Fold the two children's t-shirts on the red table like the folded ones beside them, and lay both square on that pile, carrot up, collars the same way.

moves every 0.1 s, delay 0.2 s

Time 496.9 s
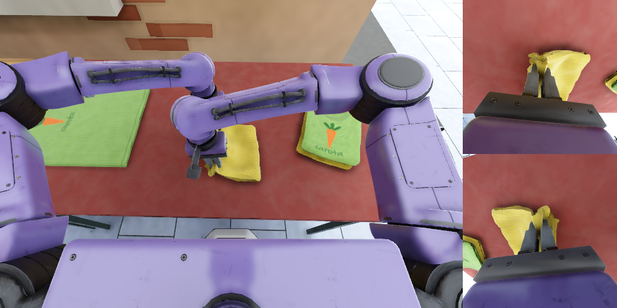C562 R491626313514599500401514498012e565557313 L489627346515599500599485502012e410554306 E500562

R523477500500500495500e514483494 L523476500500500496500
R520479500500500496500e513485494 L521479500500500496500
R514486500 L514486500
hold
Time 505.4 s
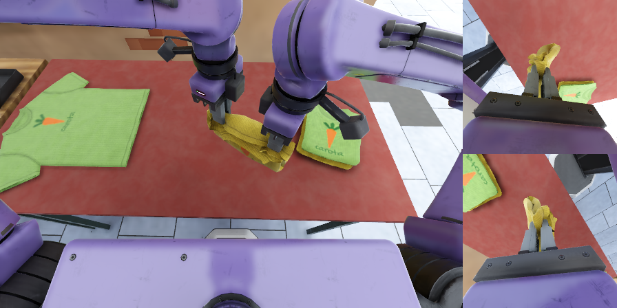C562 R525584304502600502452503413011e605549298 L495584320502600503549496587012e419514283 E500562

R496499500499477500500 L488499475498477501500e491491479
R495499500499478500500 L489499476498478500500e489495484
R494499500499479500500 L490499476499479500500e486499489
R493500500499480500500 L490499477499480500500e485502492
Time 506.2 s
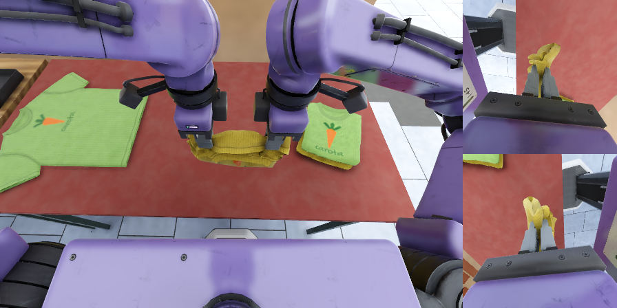C562 R521583304501600500500500400011e601555302 L488583304501600501501499600012e412510272 E500562

R500500500500499500500
hold
hold
hold
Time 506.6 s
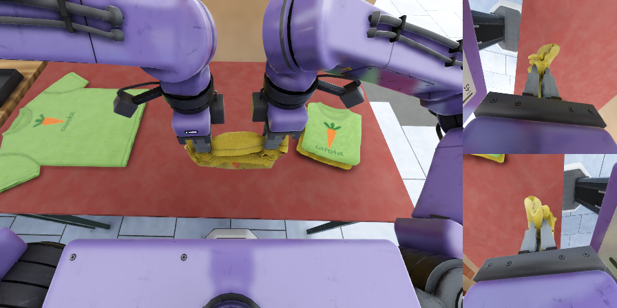C562 R521582304500600500505500400011e600555303 L487583302501600500495500600012e410510271 E500562

hold
hold
hold
hold
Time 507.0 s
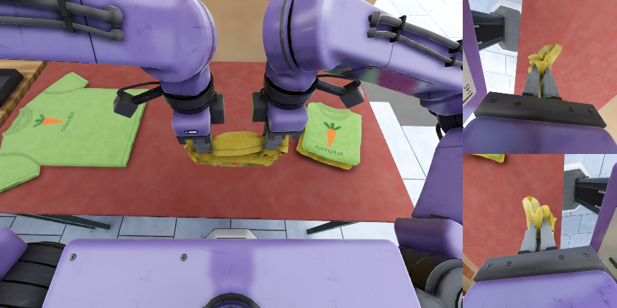C562 R521582304500600500506500400011e600555303 L487583302501600500495500600012e410510271 E500562

hold
hold
hold
hold
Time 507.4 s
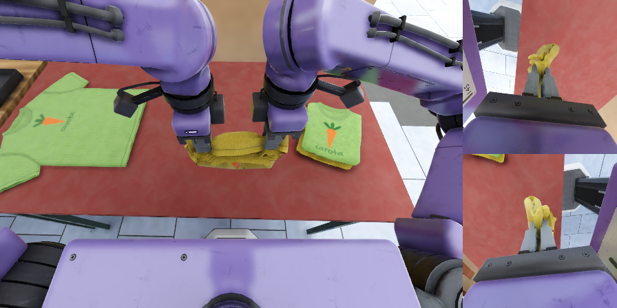C562 R521582304500600500505500400011e600555303 L487583302501600500495500600012e410510271 E500562

hold
hold
hold
hold
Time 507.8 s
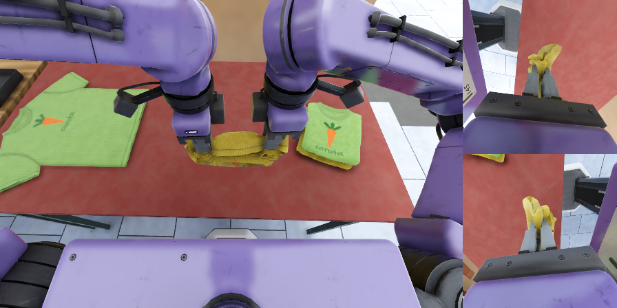C562 R521582304500600500505500400011e600555303 L487583302501600500495500600012e410510271 E500562

hold
hold
hold
hold
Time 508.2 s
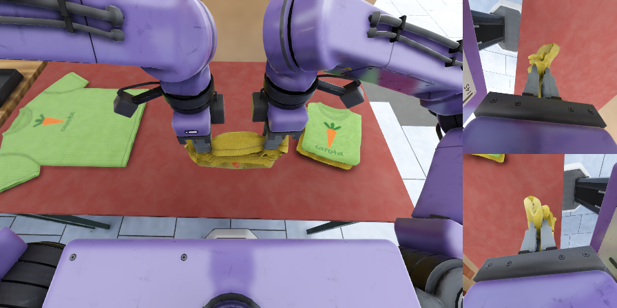C562 R521582304500600500505500400011e600555303 L487583302501600500495500600012e410510271 E500562

hold
hold
hold
hold
hold
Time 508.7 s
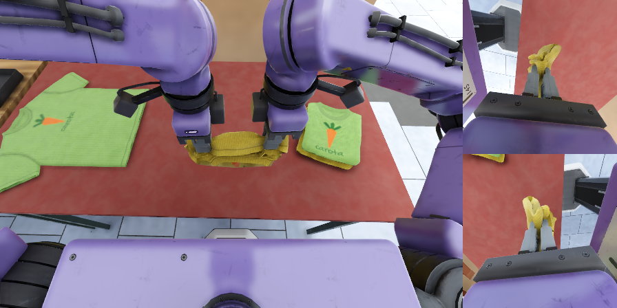C562 R521582304500600500505500400011e600555303 L487583302501600500495500600012e410510271 E500562

hold
hold
hold
hold
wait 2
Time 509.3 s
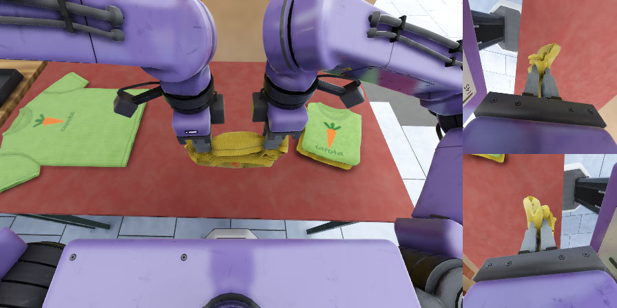C562 R521582304500600500505500400011e600555303 L487583302501600500495500600012e410510271 E500562

hold
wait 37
B500500497
B500500489
B500500479
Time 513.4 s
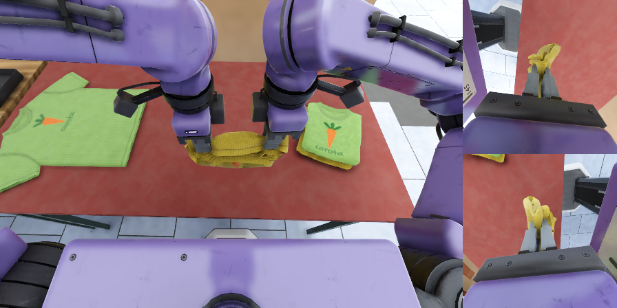C562 R521582304500600500505500400011e600555303 L487583302501600500495500600012e410510271 E500562

L501499500 B500500469
B500500460
B500500452
R501500500 B500500444
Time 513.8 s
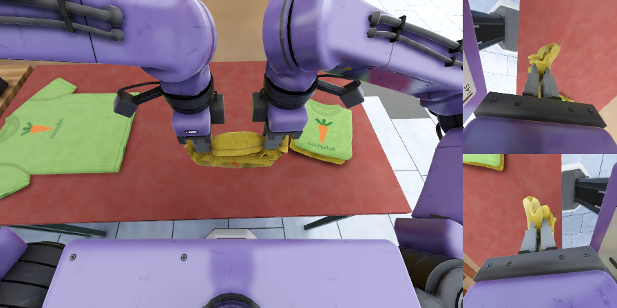C562 R521582304501600500505500400011e599555304 L487583302501600500495500600012e410510270 E500562

L501500499 B500500437
B500500430
B500500425
R501500499 B500500421
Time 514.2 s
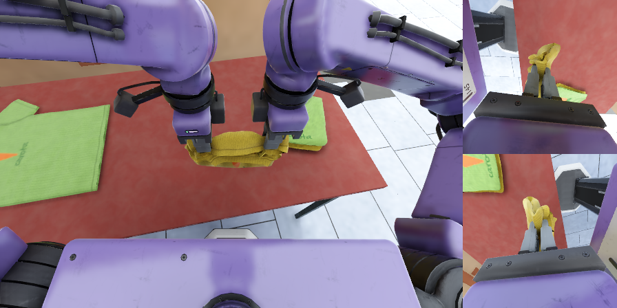C562 R521582304501600500506500400011e598555305 L487583302501600500495500600012e410510269 E500562

R501500499 B500500418
B500500416
B500500414
B500500414
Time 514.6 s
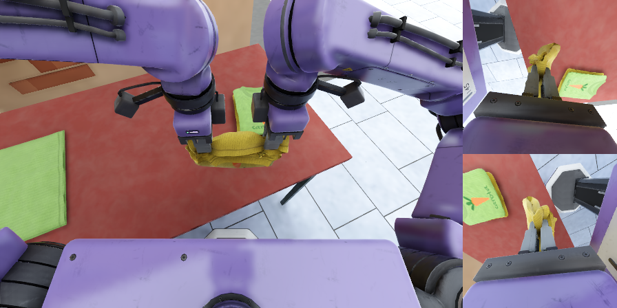C562 R521583304500600500506500400011e597555306 L487583302501600500494500600012e409510268 E500562

B500500415
B500500418
R500499500500501499500 B500500421
B500500425
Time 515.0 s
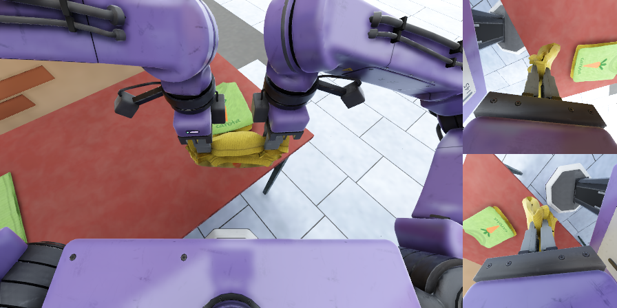C562 R521583304500600500506500400011e600555303 L487583302501600500494500600012e411510271 E500562

B500500431
B500500437
B500500444
B500500452
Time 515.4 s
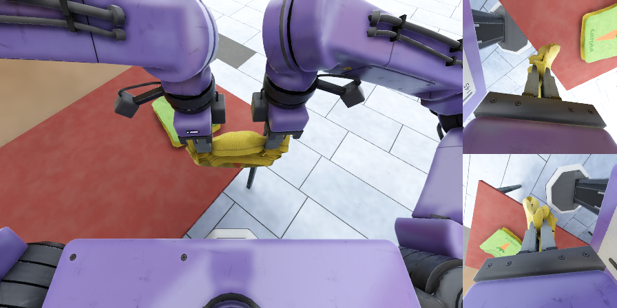C562 R521582304501600500506500400011e598555305 L487583302501600500494500600011e410510269 E500562

B500500461
R499500500 B500500470
B500500479
L498500500 B500500489
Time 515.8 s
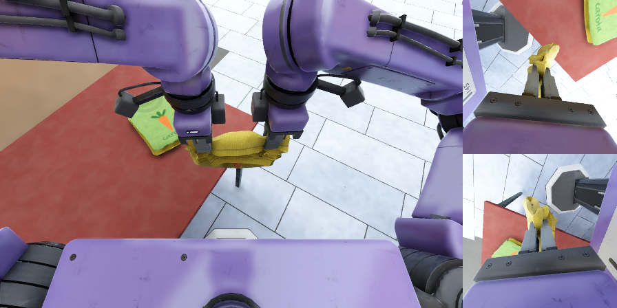C562 R521582304501600500506500400011e599555304 L487583302501600500494500600011e410510270 E500562

R499500500500500500500 B503500496
B513500500
B527500501
B540500501
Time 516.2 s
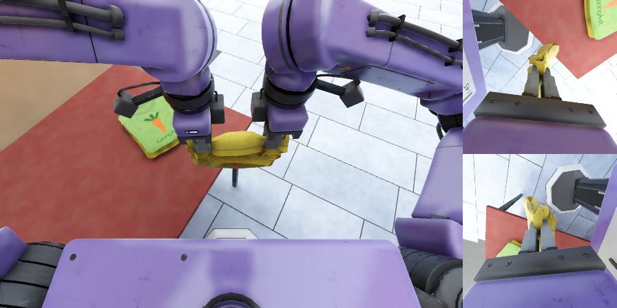C562 R521582304501600500506500400011e600555303 L487583302501600500494500600011e411510271 E500562

B551500500
B559500500
B564500500
B564500501
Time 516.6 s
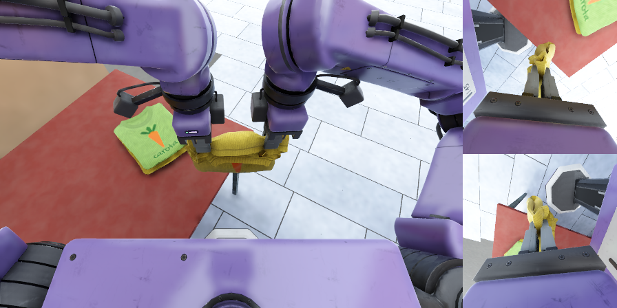C562 R521582304501600500506500400011e599555300 L487583302501600500494500600011e410510268 E500562

B561500500
B555500500
B545500500
B533500500
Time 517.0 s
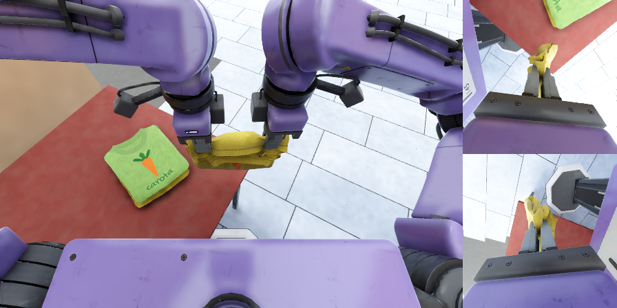C562 R521583304501600500506500400011e600555299 L487583302501600500494500600011e411510268 E500562

B519500500
B507500503
B500500511
B499500523
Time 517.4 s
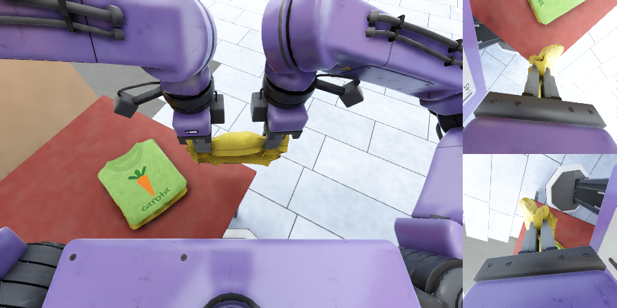C562 R521583303501600499506499400011e600555301 L487583302501600500494500600011e411510270 E500562

L499499499500500500500 B499500536
L498500502 B500500548
R498500501 B500500558
B500500567
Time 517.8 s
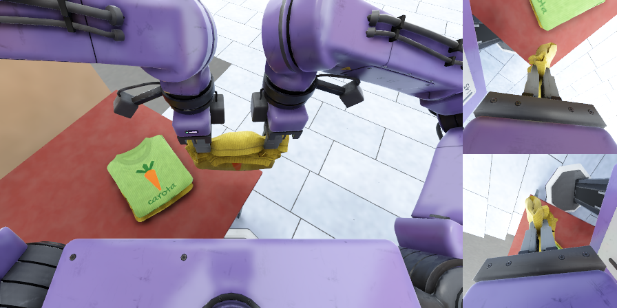C562 R521582304501600500506500400011e601555301 L487583302501600500494500600011e411510273 E500562

B500500574
B500500578
B500500580
R500500501500499500500 L499500500 B500500580
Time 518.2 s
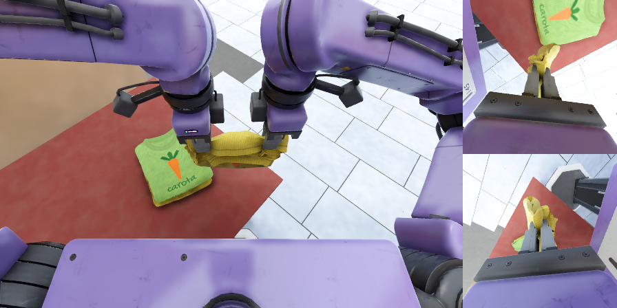C562 R520582304501600500506500400011e599555303 L487583302501600500494500600011e410510271 E500562

R500500500 B500500578
B500500574
B500500568
B500500559
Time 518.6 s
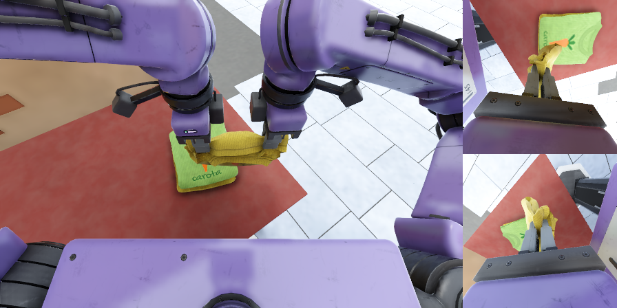C562 R520582304501600500506500400011e601555300 L487583302501600500495500600011e412510273 E500562

R501500500500500500500 L501500500500499501500 B500500549
B500500537
B500500525
R502500499 B500500511
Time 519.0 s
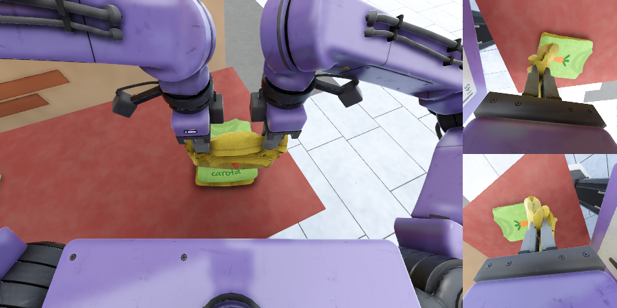C562 R520582304501600500506500400011e601555302 L487583302500600500494500600011e411510272 E500562

L502500500
hold
hold
hold
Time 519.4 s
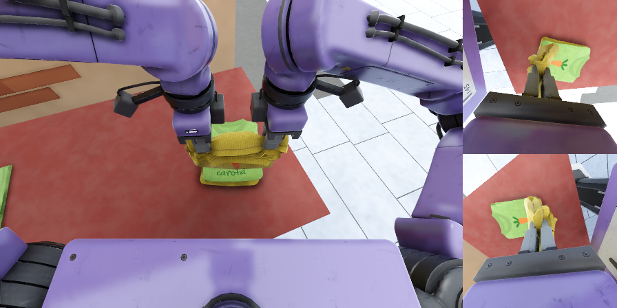C562 R521582304501600500506500400011e600555303 L487583302500600500494500600011e411510271 E500562

L499499500
hold
hold
hold
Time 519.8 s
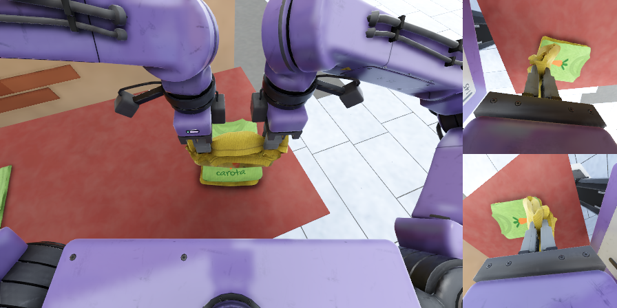C562 R521583304501600500506500400011e600555303 L487583302500600500494500600011e411510271 E500562

hold
hold
hold
hold
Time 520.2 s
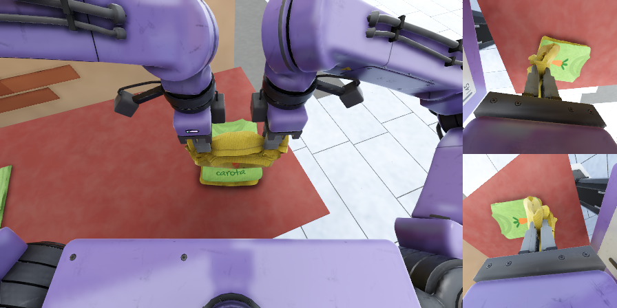C562 R521582304501600500506500400011e600555303 L487583302500600500494500600011e411510271 E500562

R500502498496499500500 L500502497496499500500
R501504497493499500500 L500504495492499500500
R501507495489499500500 L500506494489499499500
R501508494487499500500 L500508493487499499500
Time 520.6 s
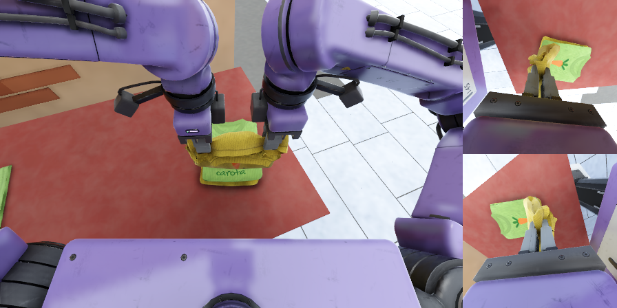C562 R521583303501600498506498400011e600555303 L487583302500600498494502600011e411510271 E500562

R500509494486500500500 L500509493486499499500
R500510493485499499500 L500510493485499499500
R500512494485499499500 L500512493485499499500
R501513494485499499500e497515504 L500513494485500499500
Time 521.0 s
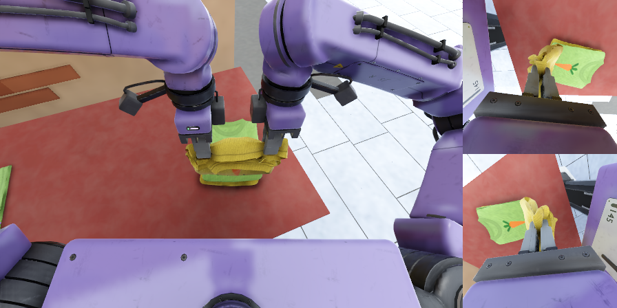C562 R521585301501599484506484402011e600557303 L487586299501599484493516598011e411512275 E500562

R500514495486500499500e498517504 L500514495486500499500
R500515496487500499500e498514503 L500514497486500500500
R500515497488500499500e499512502 L500515497488500500500
R500515498489500499500e499513502 L499515498489500500500
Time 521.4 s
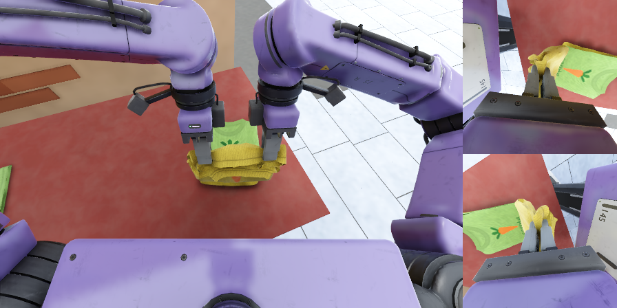C562 R521590300502594467506467406011e599561304 L487590297503594467494533594011e412516281 E500562

R500515498490500499500 L499515498490500499500
R500514498491500499500 L499514498491499499500
R500513499493500500500 L500514499493499499500
R500512500495500500500 L500512499495500500500
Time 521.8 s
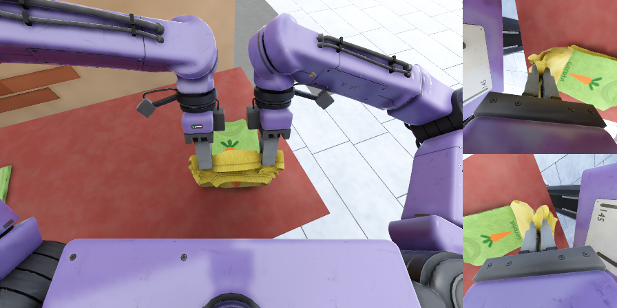C562 R521596299503589455506454411011e598567305 L487596297503589454494546589011e413520288 E500562

R500508500497500500500 L500508499497500500500
hold
hold
R500500499
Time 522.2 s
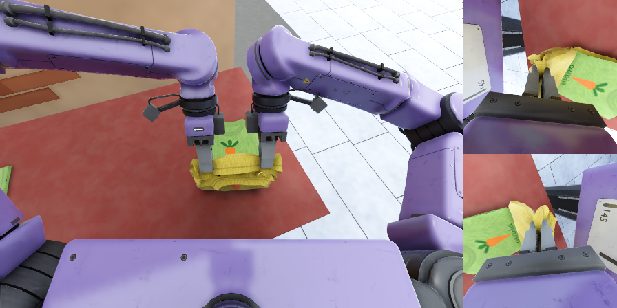C562 R521599299503587451506451413011e598569305 L487599296504587451494549587011e414522290 E500562

hold
L500500500499500500500
hold
hold
R500500500499500500500
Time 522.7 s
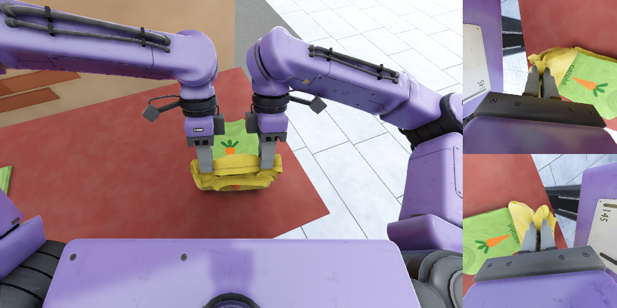C562 R521599299503587451506451413011e598569305 L487599296504587451494550587011e414522290 E500562

hold
hold
hold
hold
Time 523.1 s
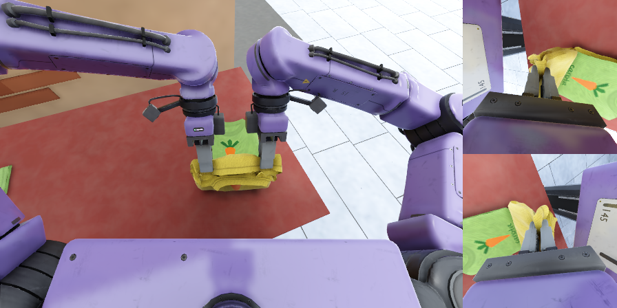C562 R521599299503587450505450414011e598569305 L487599296504587450494550586011e414523290 E500562

R500501504499499500500 L499501504499501500500
R499502507498499500500 L499502508498501500500
R499504511 L498504512
R499505513498500500500 L498505514498500500500
R498506515498500500500 L498506515498500500500
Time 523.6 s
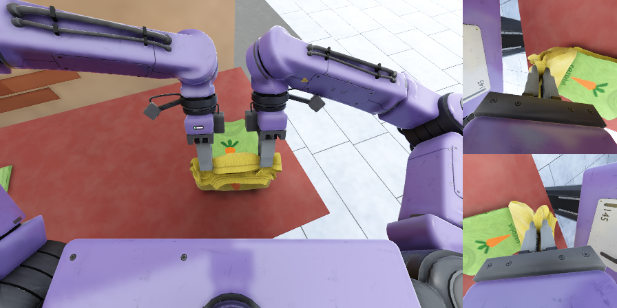C562 R521599300503586449506449414011e598569306 L487599298503586449495551586011e414523291 E500562

R498507516497500500500 L499506516498500500500
R498508517e492506504 L498508517497500500500
R499509518497500499500e492507504 L498509518497500500500
R498511519497500499500 L498511519497500500500
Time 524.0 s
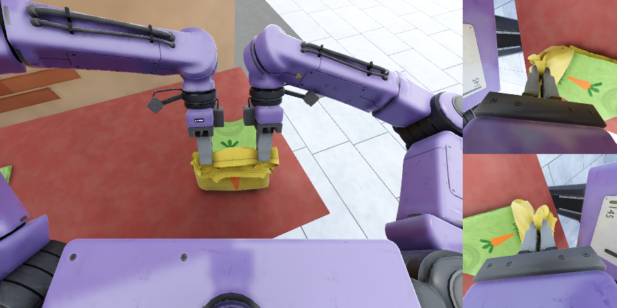C562 R520601305503585447506447415011e596570307 L486601303503585447495553585011e416525293 E500562

R498512520496500499500 L498512519496500500500
R498514520496500500500 L498514520496500500500
R498516521495500500500 L498516521495500500500e508518516
R499519522495500500500e489501505 L498519522495500500500e509520516
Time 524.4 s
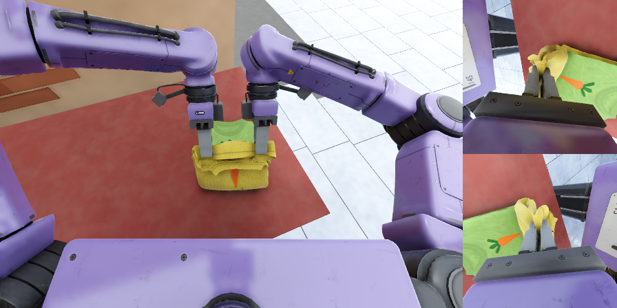C562 R519605312504583444505444418011e593572308 L486605309503583444495556583011e418528297 E500562

R499521522494500500500 L498521522494500500500e510523517
R499521522494500500500e485499506 L498521522494500500500
R498521522494500500500e483500506 L498521522494500500500
R499520521495500499500e482500506 L499520522494500500500
